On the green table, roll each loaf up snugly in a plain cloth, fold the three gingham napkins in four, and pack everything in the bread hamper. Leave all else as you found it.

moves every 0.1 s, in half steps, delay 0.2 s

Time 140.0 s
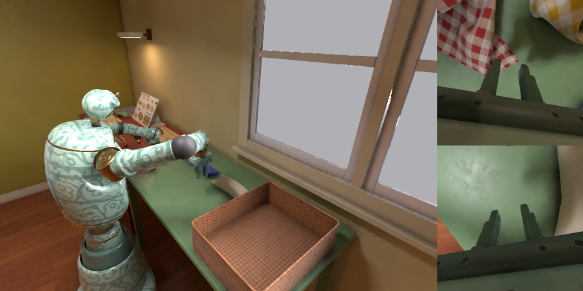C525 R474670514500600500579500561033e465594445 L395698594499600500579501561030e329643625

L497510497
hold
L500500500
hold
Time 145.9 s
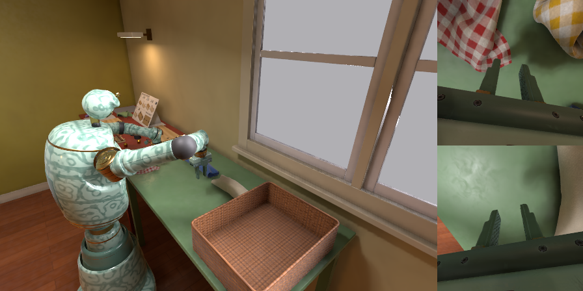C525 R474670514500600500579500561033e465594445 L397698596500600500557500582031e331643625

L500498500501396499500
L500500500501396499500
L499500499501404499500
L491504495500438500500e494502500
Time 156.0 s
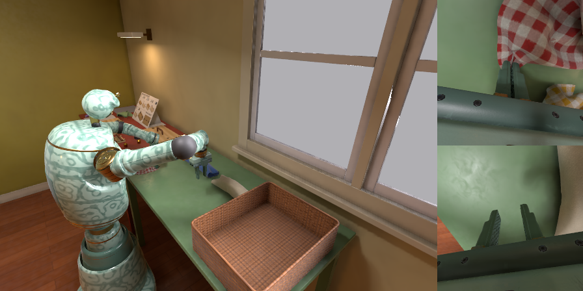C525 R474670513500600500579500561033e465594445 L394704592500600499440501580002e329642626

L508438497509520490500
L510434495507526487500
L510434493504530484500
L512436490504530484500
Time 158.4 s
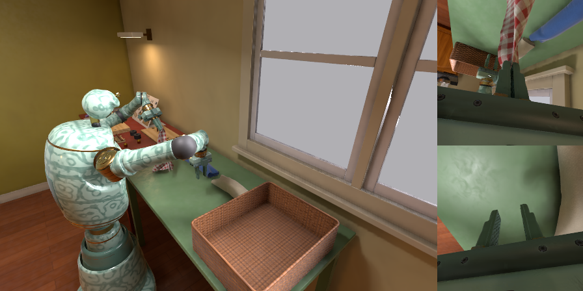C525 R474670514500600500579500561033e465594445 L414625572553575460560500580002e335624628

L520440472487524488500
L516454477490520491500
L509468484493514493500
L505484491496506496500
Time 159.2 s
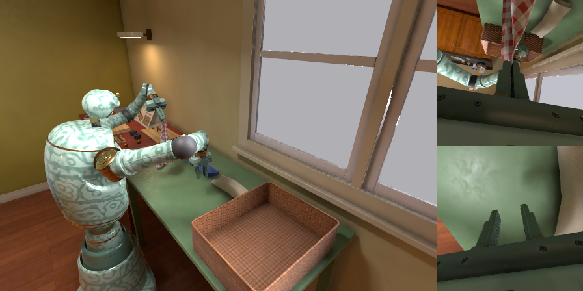C525 R474670514500600500579500561033e465594445 L421608564548562437579500561002e347622625

hold
hold
hold
hold
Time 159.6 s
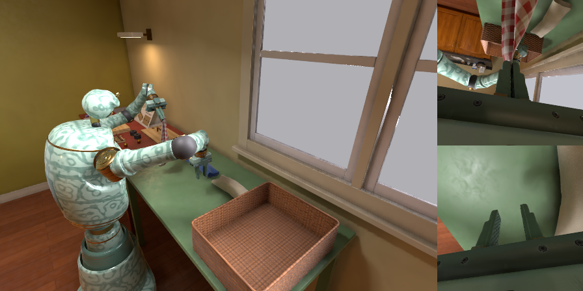C525 R474670514500600500579500561033e465594445 L421608564548562438579500561002e346622625

hold
hold
hold
hold
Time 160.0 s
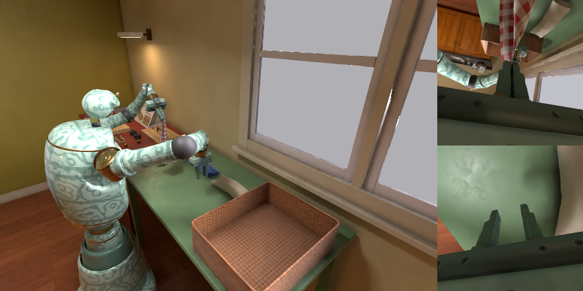C525 R474670514500600500579500561033e465594445 L421608564548562438579500561002e346622625

R490496505507500507500
R481496509516500512504
R474496514521500516500 L499498499
R470492518526500519507
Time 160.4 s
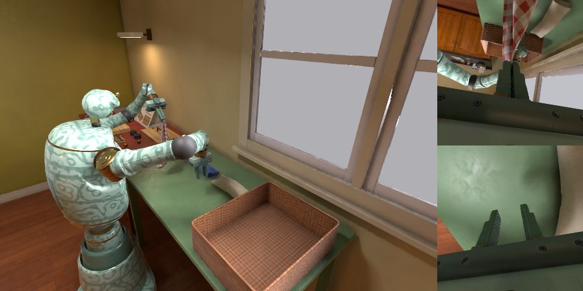C525 R474669514498600502579500561033e465595444 L421608564548562438579500561002e346622625

R465492520528500520500
R464492519526500522500
R467494518526500522500
R467494518529500521505
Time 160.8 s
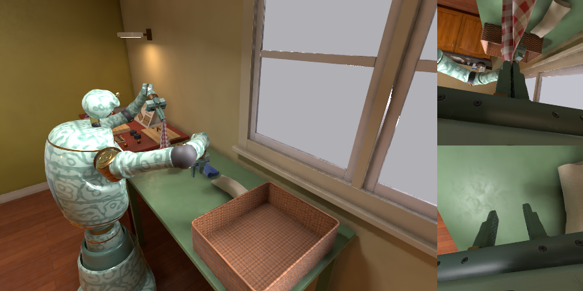C525 R467668518486597520579499561040e465600437 L421608564548562438579500561002e346622625

R465492520529500521500
R465490520528500523503
R465492520528500523500
R465492520528500520503
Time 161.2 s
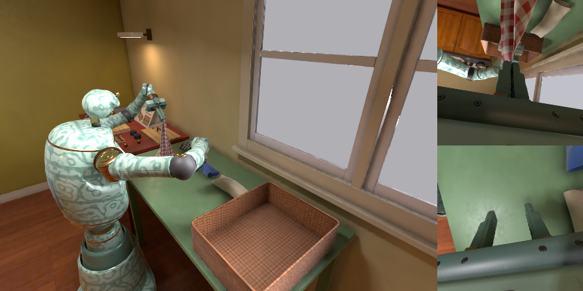C525 R460667522471587539579500561045e465607430 L421608564548562438579500561002e346622625

R465492520528500520500
R467492518528500523500
R467492518528500523500
R468492517528502520504
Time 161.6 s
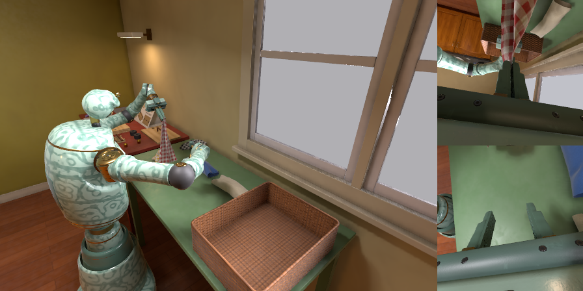C525 R453665526458572555579500561051e464614426 L421608564548562438579500561002e346622625

R474494514522502515500
R481496509515500511500
R490498505507500507500
hold
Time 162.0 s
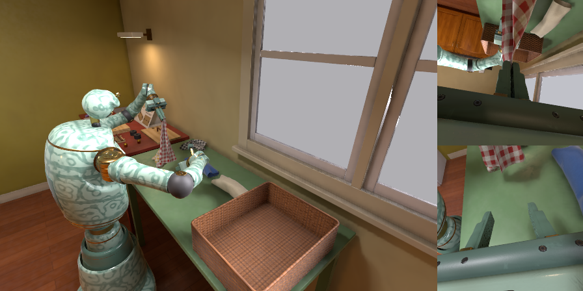C525 R447664530449554568580500560055e463621423 L421608564548562438579500561002e346622625

hold
hold
hold
R497498500
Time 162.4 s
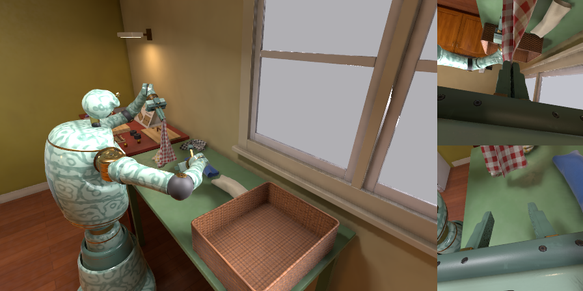C525 R446663531448550569580500560055e463622423 L421608564548562438579500561002e346622625

hold
hold
hold
hold
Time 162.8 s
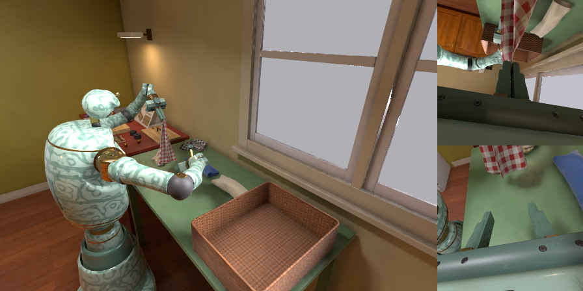C525 R446663531448550569580500560055e463622423 L421608564548562438579500561002e346622625

hold
hold
hold
hold
hold
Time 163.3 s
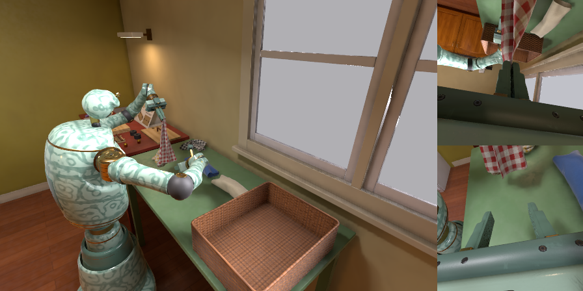C525 R446663531448550569580500560055e463622423 L421608564548562438579500561002e346622625

hold
hold
hold
hold
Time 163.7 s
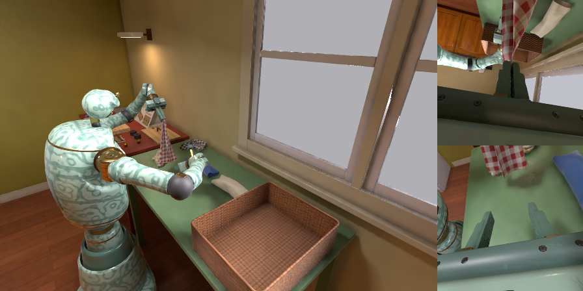C525 R446663531448550569580500560055e463622423 L421608564548562438579500561002e346622625

hold
hold
R489504509507504504497e500502500
R475506521514508508492
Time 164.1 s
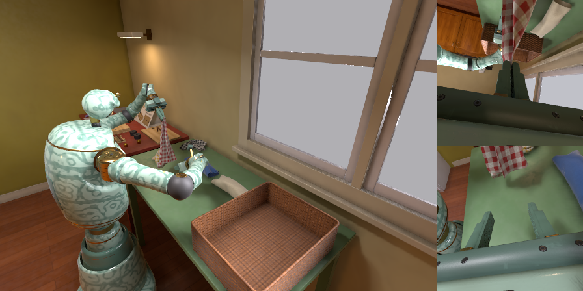C525 R446663531448550569580500560055e463622423 L421608564548562438579500561002e346622625

R465508533522512512500
R459510539528516514496
R455512540529516516500
R455512540529516516495
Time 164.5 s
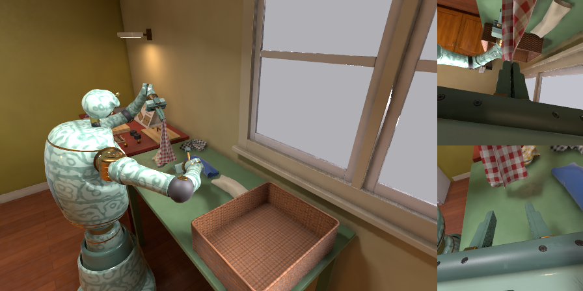C525 R440665536450537578584499555043e463625423 L421608564548562438579500561002e346622625

R455512540528518517500
R456510539526518516500
R466508531522514512500
R475506521516510509500
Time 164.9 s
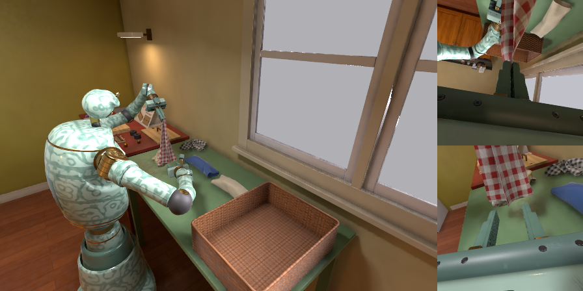C525 R431668545457514589590499544038e461641425 L421608564548562438579500561002e346622625

R488502510
R496500502504502501497
R499498499501500499497
R499500499500500500500
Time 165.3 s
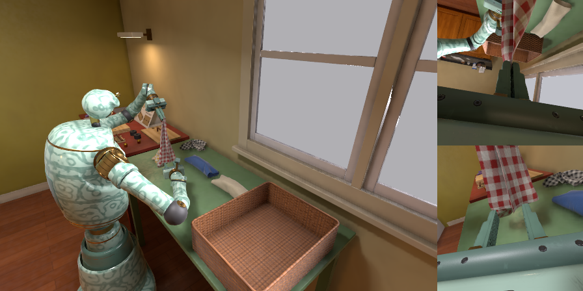C525 R427669549462504592592500538038e455656427 L421608564548562438579500561002e346622625

hold
hold
R500498500
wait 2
R498498509
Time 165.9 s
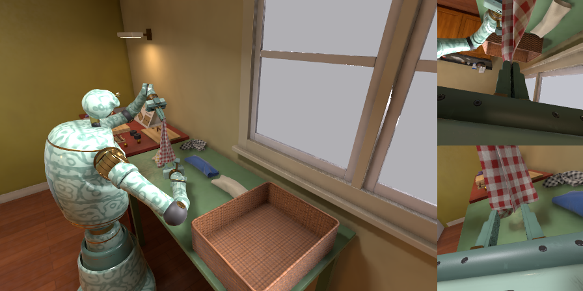C525 R427669549462503592592500538035e455656427 L421608564548562438579500561002e346622625

R495498517
R494500524
R493500529
R491498530
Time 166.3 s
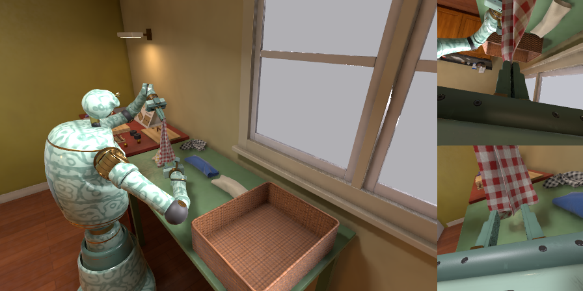C525 R426669551462503592592500538035e455657429 L421608564548562438579500561002e346622625

R491500530
R494498524
R495498514
R496500507
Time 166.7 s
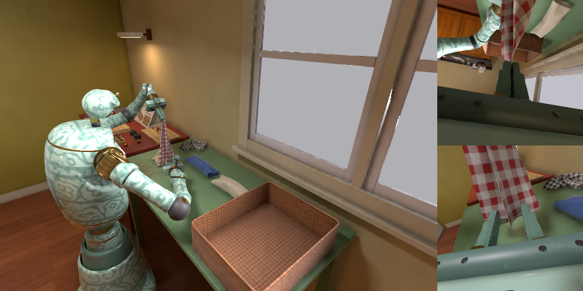C525 R425669558462503592592500538035e457658436 L421608564548562438579500561002e346622625

R499500501
hold
hold
R500498500500500500465
hold
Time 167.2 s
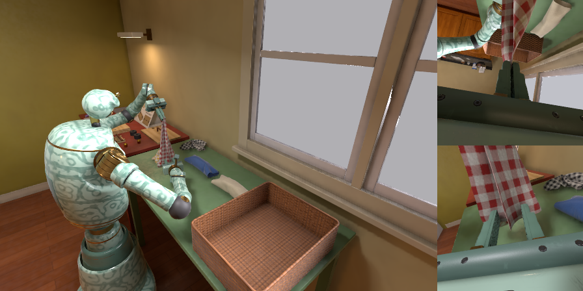C525 R424669560462503592592500538035e457658438 L421608564548562438579500561002e346622625

hold
R499500499
hold
hold
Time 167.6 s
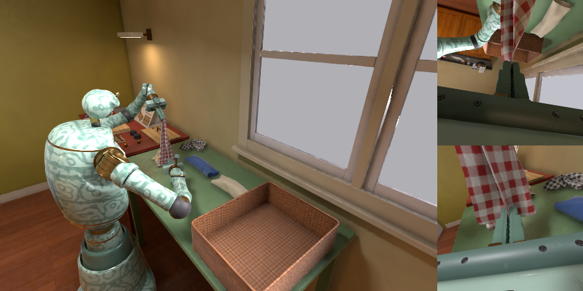C525 R424669560462503592592500538002e457658438 L421608564548562438579500561002e346622625

hold
hold
hold
hold
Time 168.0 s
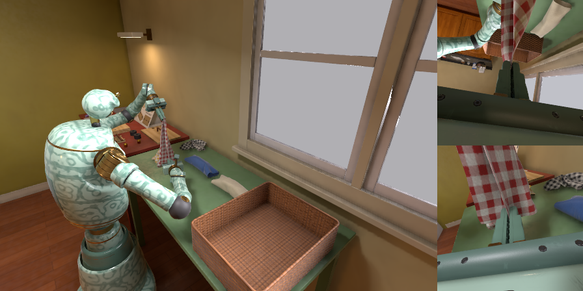C525 R424669560462503592592500538002e457658438 L421608564548562438579500561002e346622625

hold
R501496493494500497500 L493498502507506495500
R502494486488498495500 L487500505514514494500
R503490479483496492500 L483500506519520491500
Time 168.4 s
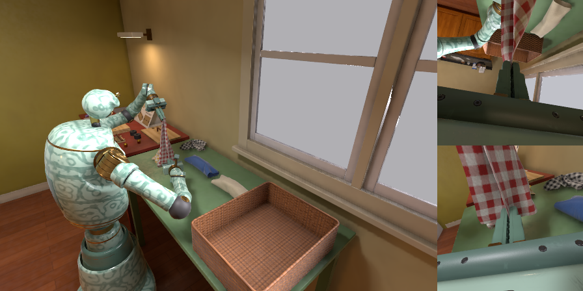C525 R424669560462503592592500538002e457658438 L421608564548562438579500561002e346622625

R507488474481496491500 L482500508524524489500
R509488473480496490500 L481500509525524488500
R507486474478496491500 L481502509526524489500
R507486474478496491500 L481502509526524489500
